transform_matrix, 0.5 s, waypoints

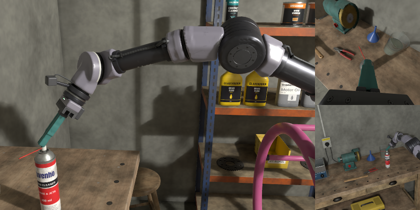R 314 -994 233, 33 -55 -77, -85 -52 0, 0. Camera 1029 -647 587, -95 -5 -32, -5 100 1
matrix: 0.404 -0.852 0.334 0.314 -0.654 -0.524 -0.545 -0.994 0.639 0.002 -0.769 0.233; gripper: 0.000

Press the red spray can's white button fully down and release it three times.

matrix: 0.408 -0.852 0.329 0.314 -0.664 -0.524 -0.533 -0.993 0.626 -0.001 -0.779 0.239
